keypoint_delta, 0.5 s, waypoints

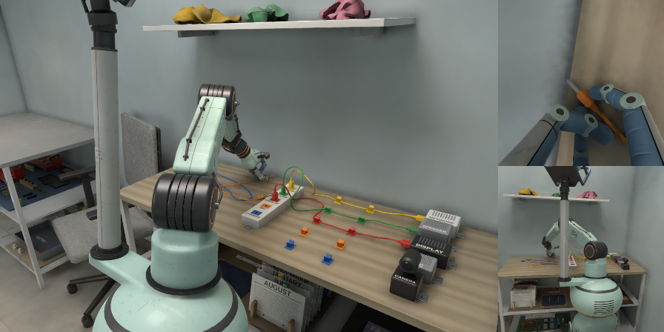R 52 600 1380, 56 78 29, -68 63 -37, 32, tips 0 29 102, 19 10 146, -18 11 147. Base. Camera 622, -1 37 93, 100 3 0

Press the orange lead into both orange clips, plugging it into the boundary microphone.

R501504500489511495512489508t500500501i484491496m515491496 B500500500
